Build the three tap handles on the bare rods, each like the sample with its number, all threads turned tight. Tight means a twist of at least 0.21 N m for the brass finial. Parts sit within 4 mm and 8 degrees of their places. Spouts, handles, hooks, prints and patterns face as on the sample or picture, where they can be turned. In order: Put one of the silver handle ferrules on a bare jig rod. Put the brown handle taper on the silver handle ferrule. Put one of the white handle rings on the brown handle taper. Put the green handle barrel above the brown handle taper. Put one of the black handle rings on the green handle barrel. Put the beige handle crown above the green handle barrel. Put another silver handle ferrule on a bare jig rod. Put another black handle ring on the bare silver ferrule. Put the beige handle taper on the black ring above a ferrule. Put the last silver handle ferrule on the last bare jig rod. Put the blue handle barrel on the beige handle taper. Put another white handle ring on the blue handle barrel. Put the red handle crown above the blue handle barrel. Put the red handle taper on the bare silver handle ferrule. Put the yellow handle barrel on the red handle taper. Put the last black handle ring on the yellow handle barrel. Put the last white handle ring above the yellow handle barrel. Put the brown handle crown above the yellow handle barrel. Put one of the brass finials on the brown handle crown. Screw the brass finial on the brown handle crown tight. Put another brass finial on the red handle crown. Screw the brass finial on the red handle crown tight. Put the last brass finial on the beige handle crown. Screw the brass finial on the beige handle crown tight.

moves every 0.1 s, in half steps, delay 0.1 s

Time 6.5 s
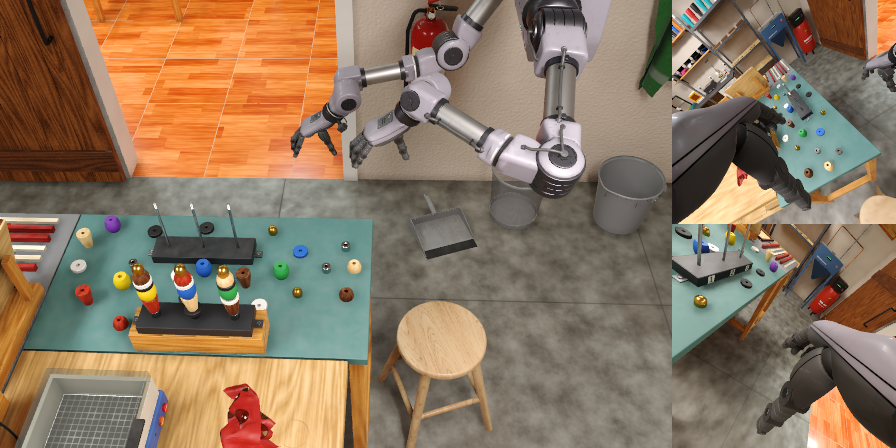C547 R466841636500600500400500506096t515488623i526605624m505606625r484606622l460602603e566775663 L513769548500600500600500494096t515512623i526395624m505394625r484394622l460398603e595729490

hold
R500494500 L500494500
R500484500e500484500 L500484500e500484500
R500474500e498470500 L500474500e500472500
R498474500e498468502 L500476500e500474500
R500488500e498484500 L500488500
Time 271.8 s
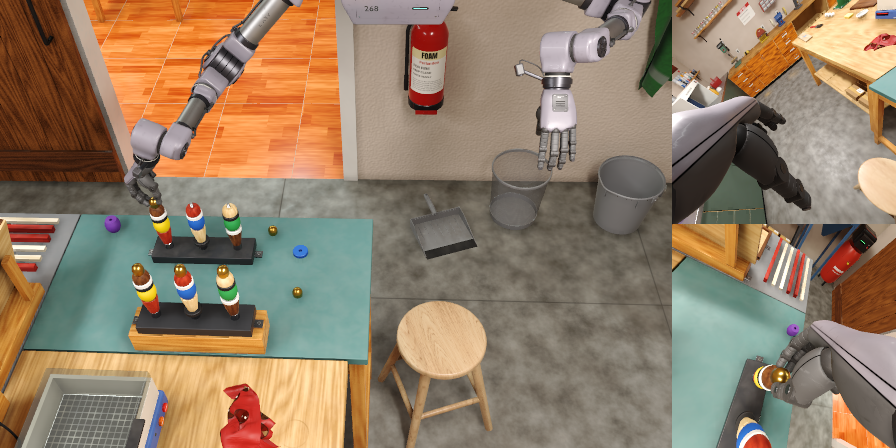C547 R361818564527595486414531542021t514528624i522564624m505565626r488543555l472540551e411762633 L605764545500600500507500600096t515512623i526395624m505394625r484394622l460398603e664724626

R504500504500614498500t504521493i500494498
R504500504500610498500
R506500502502608498500
R504500500502590498500
R504500500500564498500
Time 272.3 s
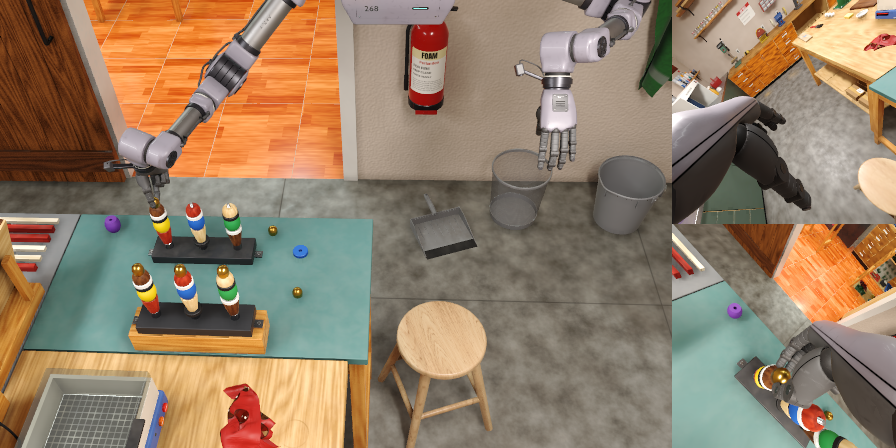C547 R361818565501595468493532595021t513529624i522564624m505566626r488543555l472540551e414759620 L605764545500600500507500600096t515512623i526395624m505394625r484394622l460398603e664724626

R502500500500534498500t506519494m500489495
hold
hold
R500500500500496500500t504515496i500494499m500491497
R500500500500492500500t501505499i500498500m500497499
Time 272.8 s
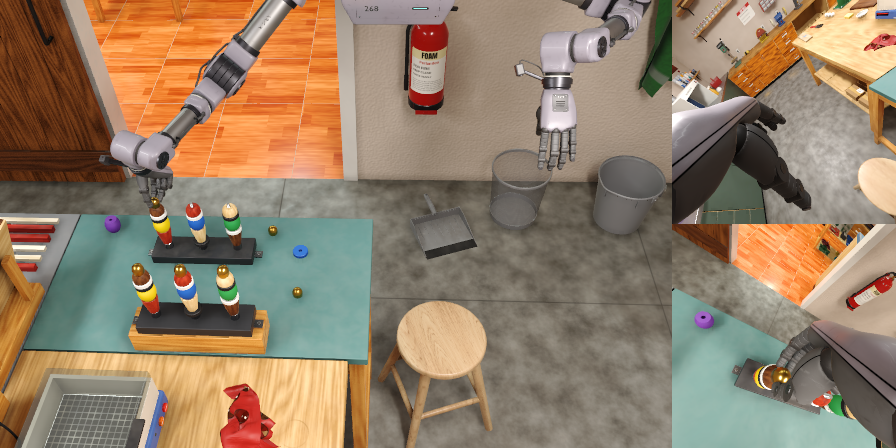C547 R362818565492595470522531593021t514529624i522565624m505566625r488543555l472540551e414757616 L605764545500600500507500600096t515512623i526395624m505394625r484394622l460398603e664724626

R498500500500482498500t499500500i500501500m500501500
R496500498502470498500t500499500
R496500498502448498500i500501500m500501500
R498500496504426500500t500499500i500501500m500501500
R498502496504406502500t500497500i500503500m500503500
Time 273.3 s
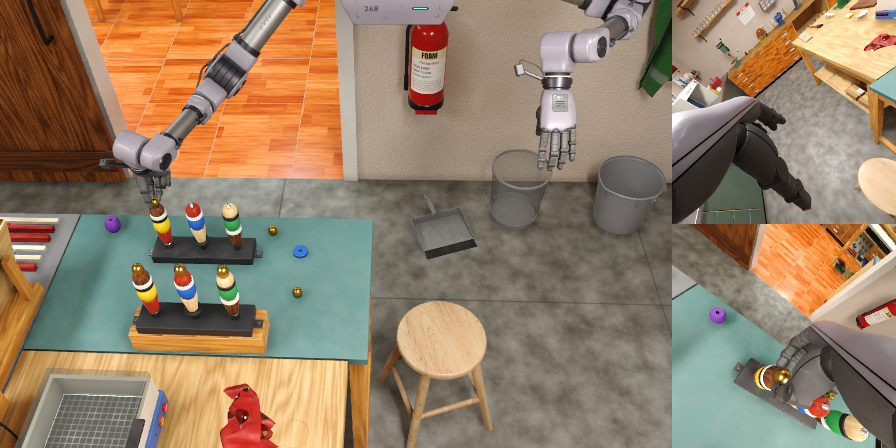C547 R361818565500595470499530595025t514527624i522566625m505568626r488543555l472540551e414758618 L605764545500600500507500600096t515512623i526395624m505394625r484394622l460398603e664724626

R500502494504394502500t499496500i500503500m500504500
R498500494504388502500i500502500
R500500494504388504500t501497500i500502500r500498504l500498504
R502502494504386506500r500499505l500499504
R502502496502388506500i500502500r500497507l500499504
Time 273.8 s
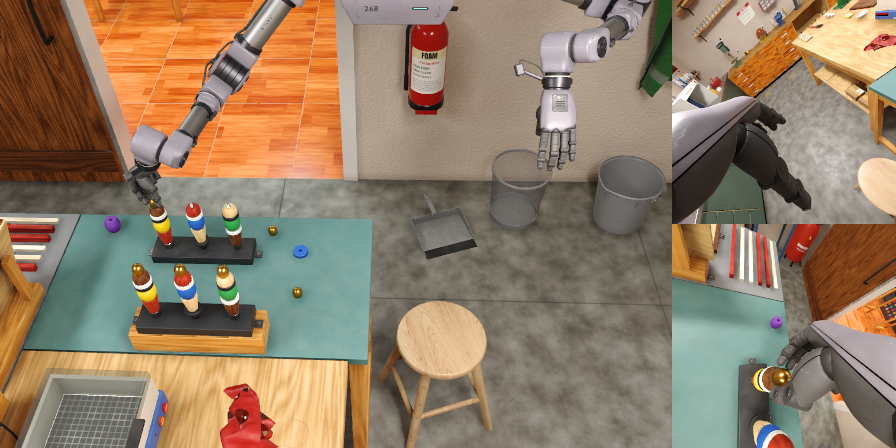C547 R361818564521597486418526552032t513523624i522569625m505572626r488543556l472540552e414763629 L605764545500600500507500600096t515512623i526395624m505394625r484394622l460398603e664724626

R502500496500388504500m500499500r500498507l500499504
R504500496498386504500i500501501r500499505l500499504
R506500496496388504500r500500503
R506500498496384504500l500499502
R504500500496386502500
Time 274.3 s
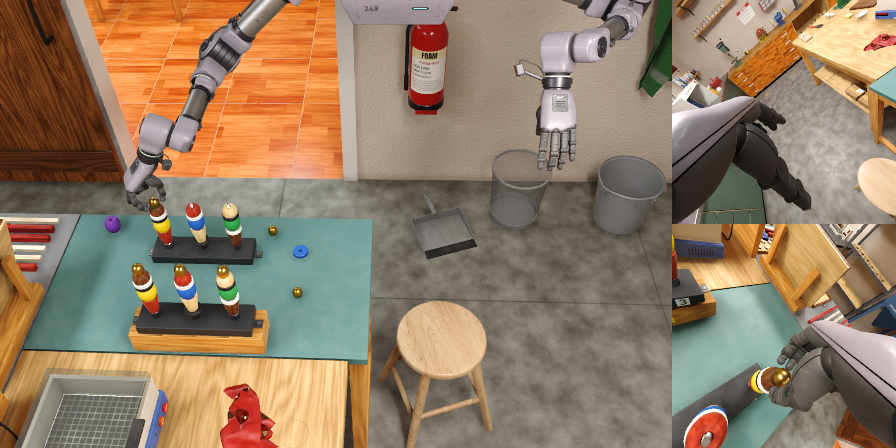C547 R362818564517598510414520453034t515522624i523571625m505571626r489540565l473538558e406758647 L605764545500600500507500600096t515512623i526395624m505394625r484394622l460398603e664724626

R504500502494392500500r500500501
R502498502494396500500
R500498502494404498500
R500498500496406498500
R502500502498404498500
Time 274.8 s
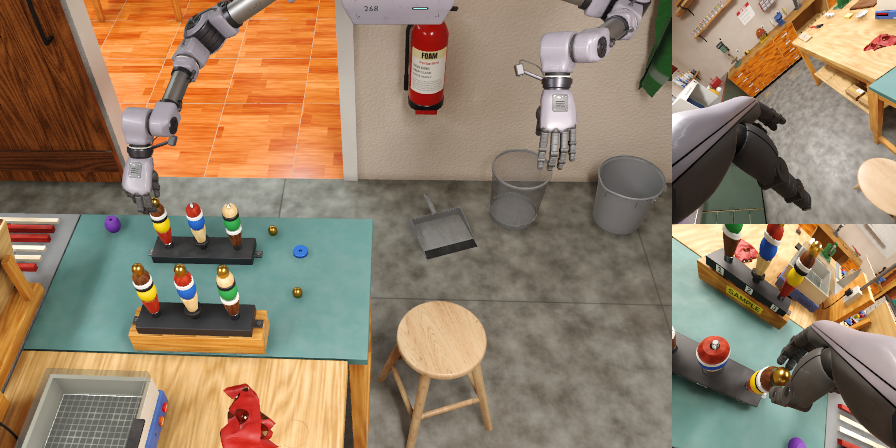C547 R363818564500599516493516402034t515522624i523571626m505571626r489540566l473537559e398747651 L605764545500600500507500600096t515512623i526395624m505394625r484394622l460398603e664724626

R502500502500404498500
R500498504500396498500
R502498502500396498500
R504500502502412500500
R504500502502438500500
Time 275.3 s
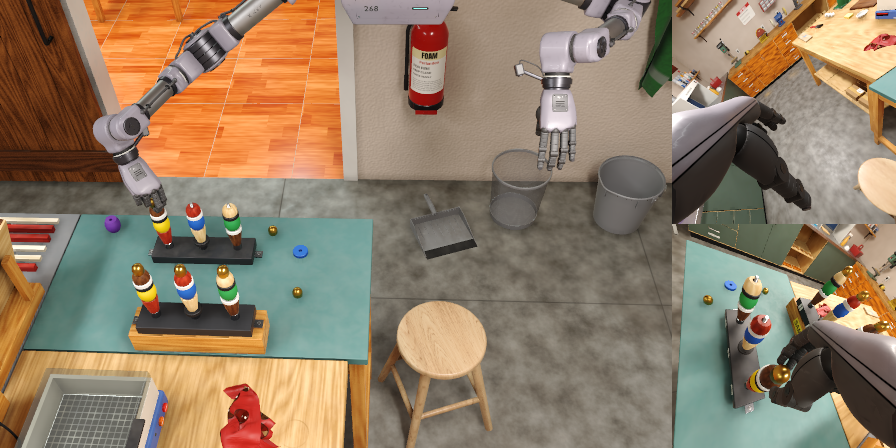C547 R362818565488599509576515436034t515522624i523571626m505571626r489540566l473537559e401749630 L605764545500600500507500600096t515512623i526395624m505394625r484394622l460398603e664724626

R502498502502468500500
hold
R500500502502498500500
hold
hold
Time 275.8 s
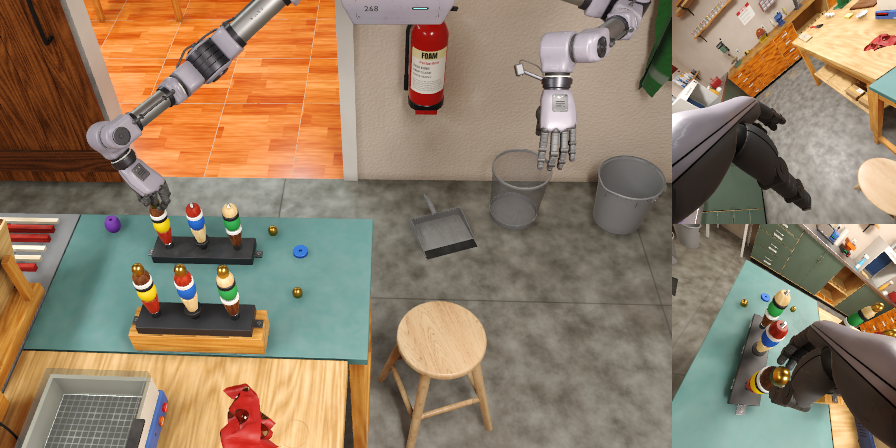C547 R362818565486599505591515461034t515522624i523571626m505571626r489540566l473537559e405747619 L605764545500600500507500600096t515512623i526395624m505394625r484394622l460398603e664724626

Rt500501501i500497500m500497500
Rt500504501i499494500m500494500
Rt500505500i499494500
Rt500506500i499494500m500494500
R500500500t500506499i500498499m500499499
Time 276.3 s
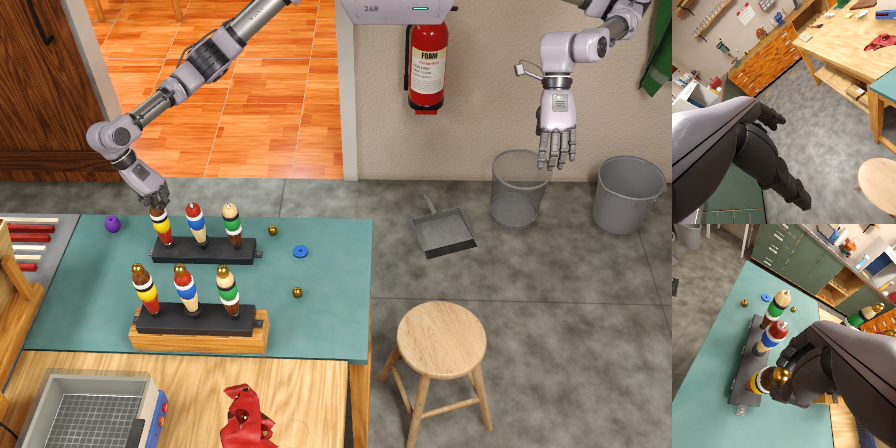C547 R362818565486599505591515462025t515526625i522566626m505566626r489540566l473537559e405747619 L605764545500600500507500600096t515512623i526395624m505394625r484394622l460398603e664724626

Rt500501499i500497499m500498499
Rt502518495i499489497m500490496r500500498l500500499
Rt504533486i498480493m500482492r500500497l500500497
R500500500500504500500t506543478i498475490m500478489
R498500500500516500500t505539481i498478491m500480490r500500497
R498500498500528500500t504532487i499482494m500483493r500500497l500500498
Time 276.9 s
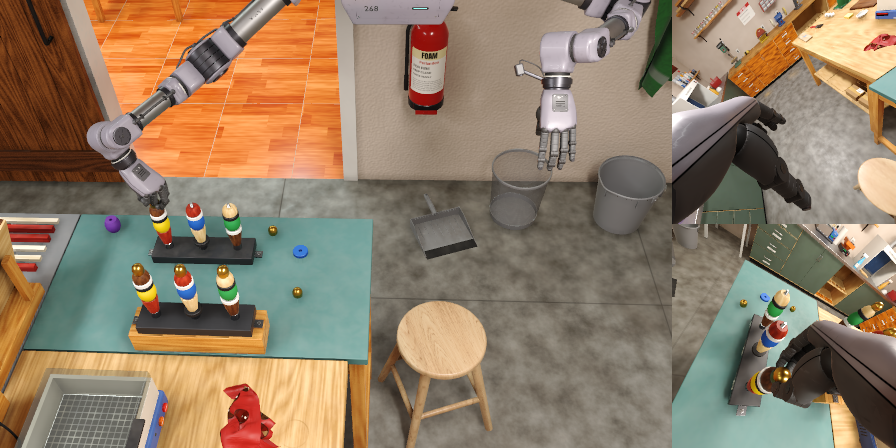C547 R363818565486599506590515459020t514530624i522563625m505565625r489540563l473537557e404747619 L605764545500600500507500600096t515512623i526395624m505394625r484394622l460398603e664724626

R500500498500544500500t505532486m500482492l500500498
R500500496500556500500t506536483i498480492m500480490r500500497l500500498
R498500496500562500500t507540480i498478491m500478489l500500498
R498500496500562500500t508542478i498477490m500477488r500501497l500501498
R498500496500564502500r500501497l500501498
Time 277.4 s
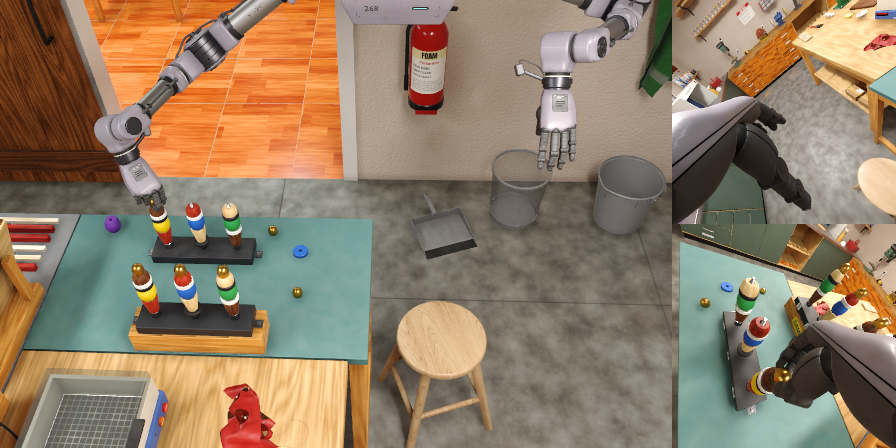C547 R363818565491599512562515423019t513529624i522563625m505565625r489541559l473537554e400749634 L605764545500600500507500600096t515512623i526395624m505394625r484394622l460398603e664724626

R498500496498562502500l500501498
R496500496498562502500
R496500496498560500500t511542478r500501499l500501499
R496500496498550500500
R496500496500536502500t514543478i498479492m500477489r500501499l500501499
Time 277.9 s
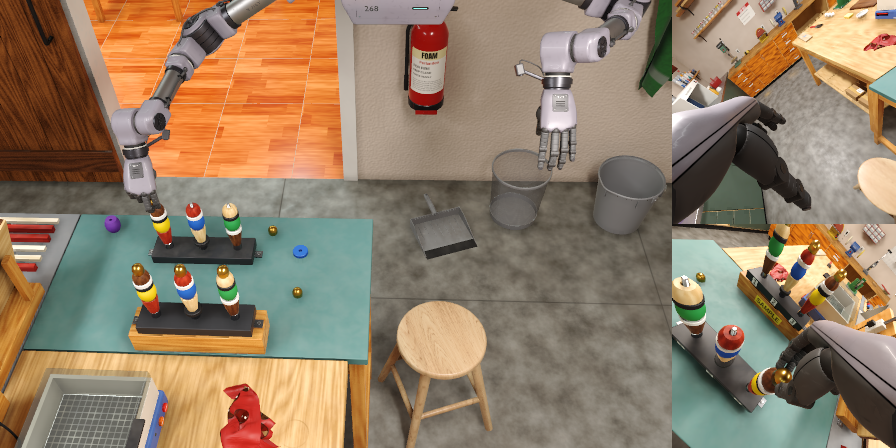C547 R363818565499599515512515402019t509529624i522562625m505565625r488542556l473539552e397746649 L605764545500600500507500600096t515512623i526395624m505394625r484394622l460398603e664724626

R496500496500520502500
hold
Rt516544477l500501500
hold
R496500498500504500500
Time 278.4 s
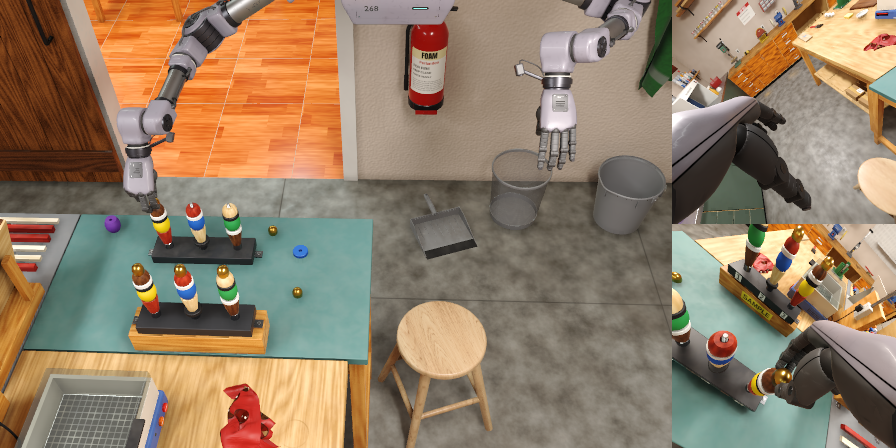C547 R363818564500599515500515401019t509529624i522561625m505564625r488543556l472540551e397746651 L605764545500600500507500600096t515512623i526395624m505394625r484394622l460398603e664724626

R496500498500514500500
R496500498500524502500
R496500498500522502500t516544477i498480491
R496500498500516500500
R496500498500510500500
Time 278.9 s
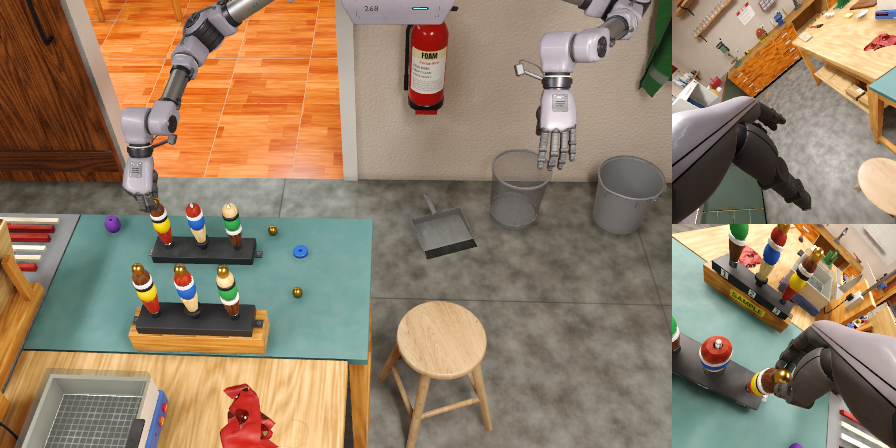C547 R363818564502599515487515402019t510529624i522561625m505564625r488543556l472540551e397746652 L605764545500600500507500600096t515512623i526395624m505394625r484394622l460398603e664724626

Rt517544476m500478489
hold
hold
R502482498t512533486i499485494m500484493
R514462493500504502500t502510498i499495499m500495499
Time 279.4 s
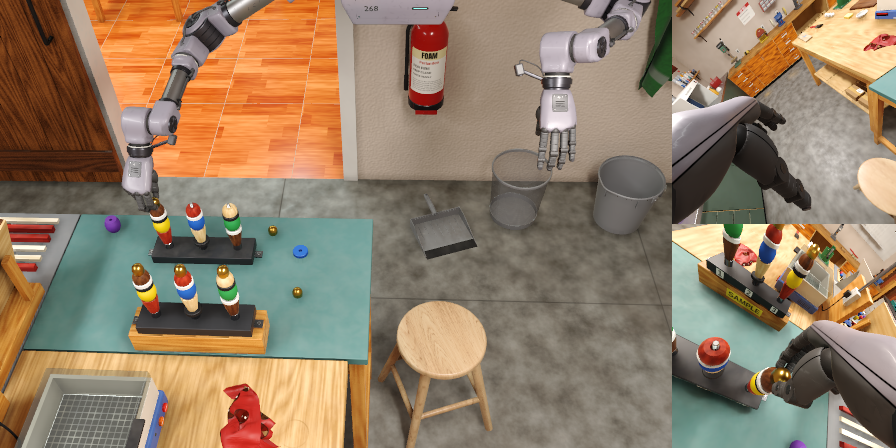C547 R363818564503599515485515402019t514529624i522563625m505564625r488543556l472540551e398746653 L605764545500600500507500600096t515512623i526395624m505394625r484394622l460398603e664724626

R535448482502504502500t494497500i500499500m500499499
R557448477504504500500t492486503i501507502m500502500
R578470471504500500500t496486503i501508501m500508501r500499504l500499503
R588488465502494500500t500491501i501509500m500509500r500497506l500499504
R590512459502484498500t501492500i501510500m500510500r500498508l500499504
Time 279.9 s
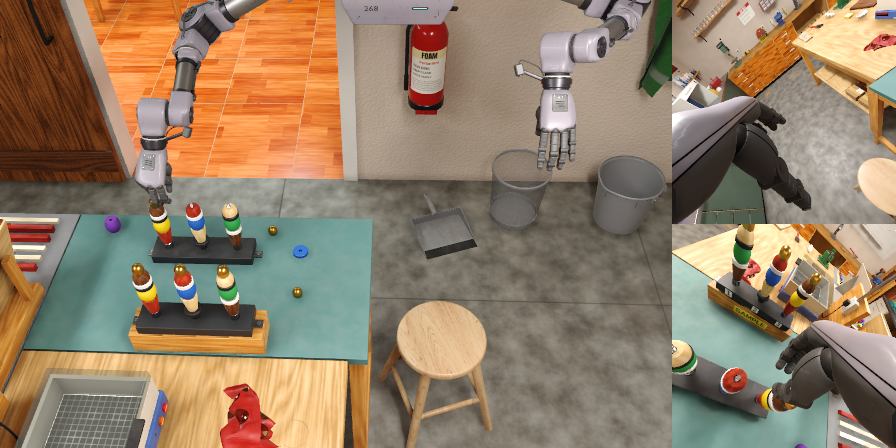C547 R377808559502599516484516403022t513528624i522563625m505566625r488542557l472540552e396743654 L605764545500600500507500600096t515512623i526395624m505394625r484394622l460398603e664724626

R587528455502476498500t502492500i501510500m500509500l500499504
R585542455502476500500m500505500r500500504l500499504
R578550459502482500500m500501500l500499504
R580558461502490500500t500499500r500500502
R578560461l500499501
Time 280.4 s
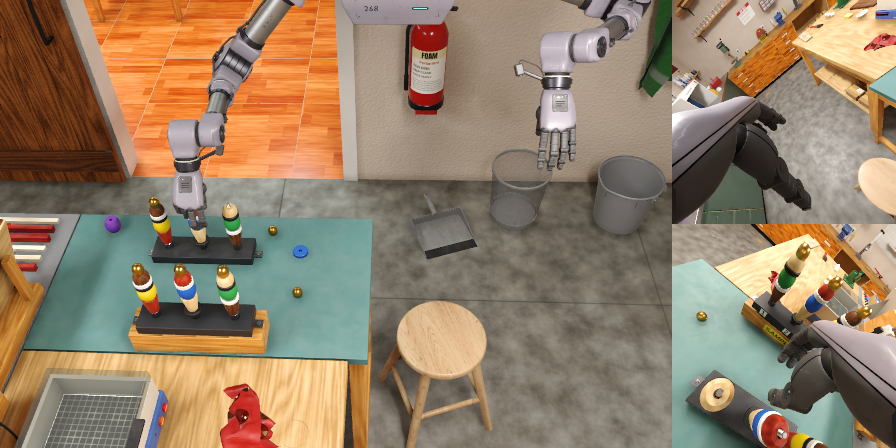C547 R400818547500598518501518402041t515519624i523574625m505575625r489540565l473538559e415767643 L605764545500600500507500600096t515512623i526395624m505394625r484394622l460398603e664725626

R574558464
R576560463500502500500
R574560466500506500500
R576562465500508502500
R576562465500510502500
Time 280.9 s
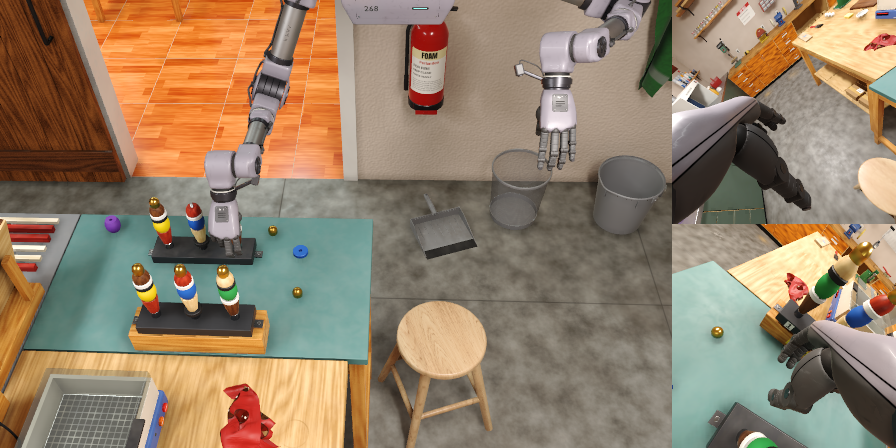C547 R421834537500598519499519402041t515519624i523574625m505574625r489540566l473537559e440780631 L605764545500600500507500600096t515512623i526395624m505394625r484394622l460398603e664724626

R572562468500510500500
R570562468500510500500
R570560468500510500500
R562552472500510500500
R549540477500508500500
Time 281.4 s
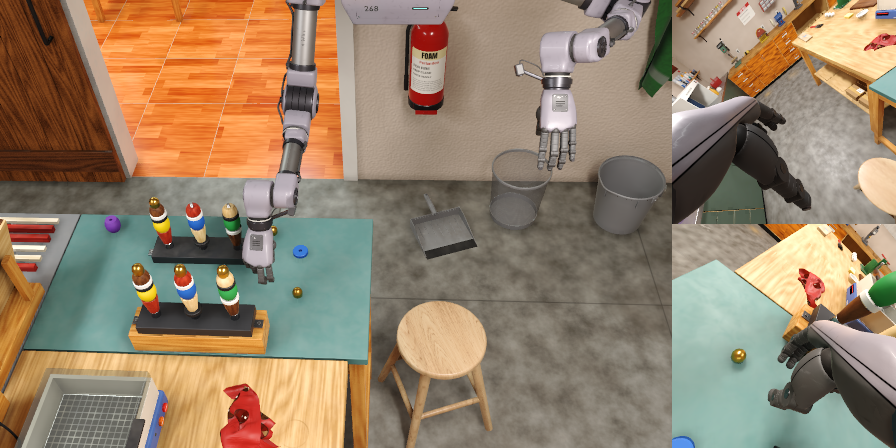C547 R441851529502598520490520403041t515519624i523574625m505574625r489540566l473537559e461782620 L605764545500600500507500600096t515512623i526395624m505394625r484394622l460398603e664724626

R535528484500506500500
R519516491
R508508498
R502504500
hold
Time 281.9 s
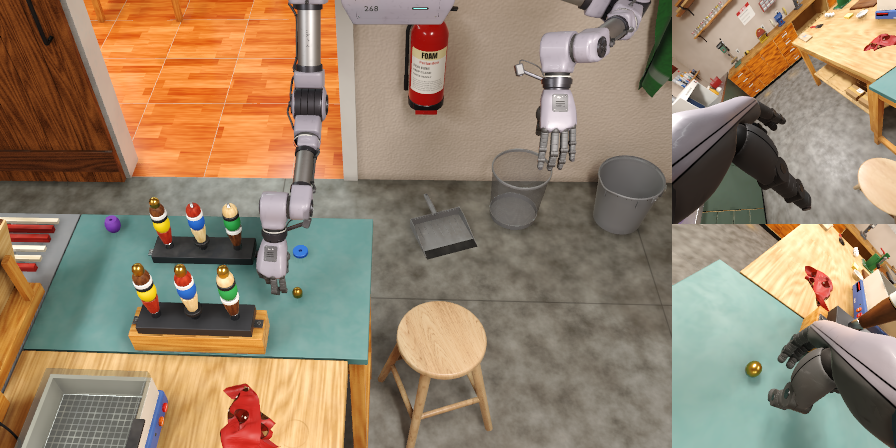C547 R448856526503598520486520403041t515519624i523574625m505574625r489540566l473537559e468781615 L605764545500600500507500600096t515512623i526395624m505394625r484394622l460398603e664724626

hold
hold
R516514497
R534530494
R540540494500502500500
R530540494
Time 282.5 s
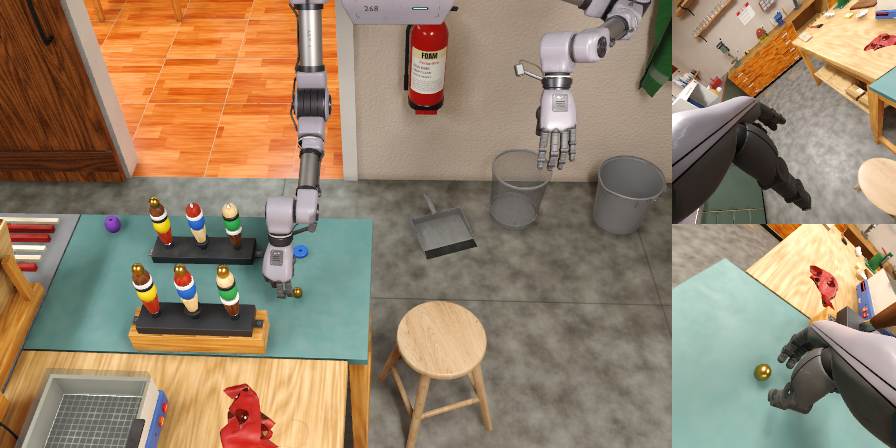C547 R453861525503598520486520403041t515519624i523574625m505574625r489540566l473537559e470780613 L605764545500600500507500600096t515512623i526395624m505394625r484394622l460398603e664724626

R518534499
R510522499
R502512500
hold
hold
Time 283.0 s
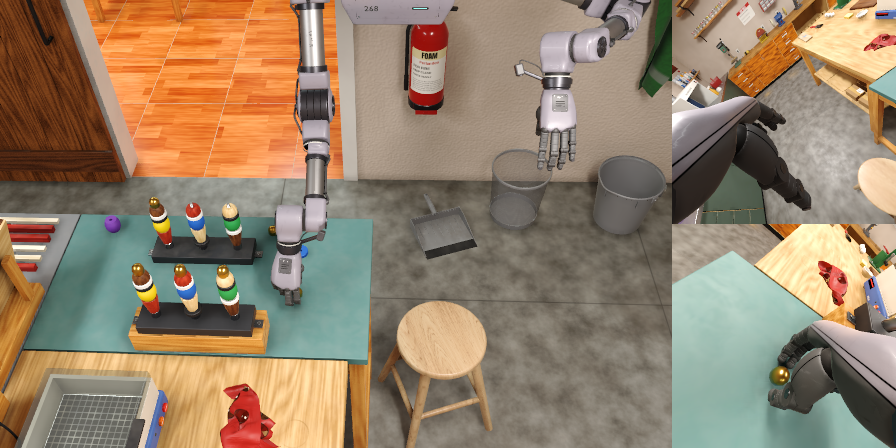C547 R456867524503598520485520403041t515519624i523574625m505574625r489540566l473537559e472778608 L605764545500600500507500600096t515512623i526395624m505394625r484394622l460398603e664724626

R500500500
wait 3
Rt500503500i500497500m500497500
Rt500505500i500496500m500495500
Ri500496500
Rt500504500i500496500m500495500
Rt500503500i500496500m500495500
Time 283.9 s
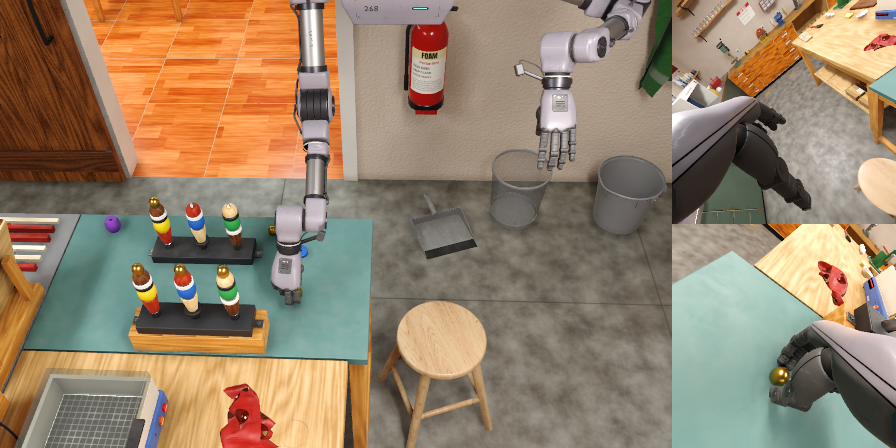C547 R456867524503598520485520403032t515523624i523571625m505570625r489540566l473537559e472778608 L605764545500600500507500600096t515512623i526395624m505394625r484394622l460398603e664724626

Rt500503500i500496500m500495500
Rt500503500i500496500m500495500
Rt500503500i500496500m500495500
Rt500501500i500496500m500499500
Rt500499500i500496500m500501500
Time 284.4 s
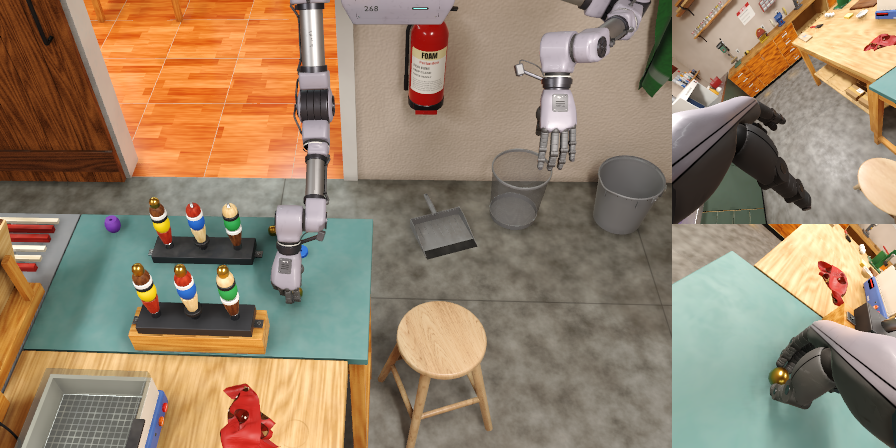C547 R456867524503598520485520403024t515526624i522565625m505564626r489540566l473537559e472778608 L605764545500600500507500600096t515512623i526395624m505394625r484394622l460398603e664724626

Rt501504499i500499500m500498499
Rt501510498i500498499m500495498r500500498l500500498
Rr500500497
Rt501508499m500497499l500500497
R500488500t500508498i500497499m500496499r500500497
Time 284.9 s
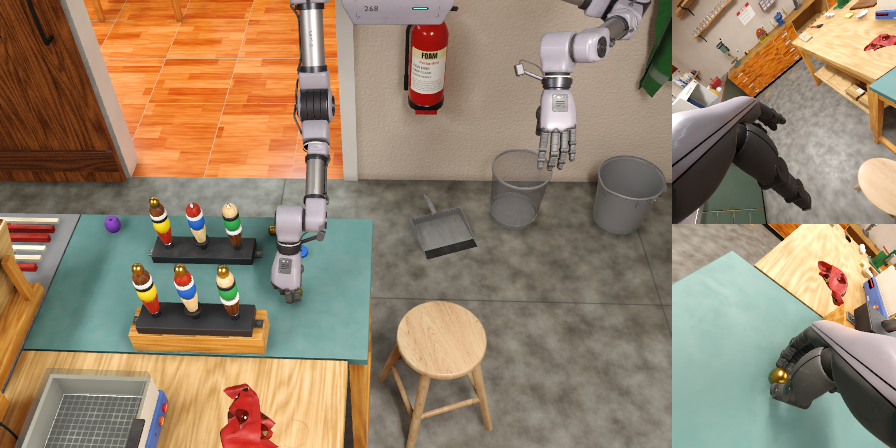C547 R456867524503598520485520403022t515527624i522565625m505563625r489540564l473537557e472778608 L605764545500600500507500600096t515512623i526395624m505394625r484394622l460398603e664724626

R498466500t500509498i500496499m500495499r500500497l500500498
R486446505500498502500m500494498l500500498
R467432514500496502500t501510498i500494499m500493498r500500497l500500498
R451424523500494500500t501512497m500492497l500501498
R440424528500494498500t501513497i499493498r500501497l500501498
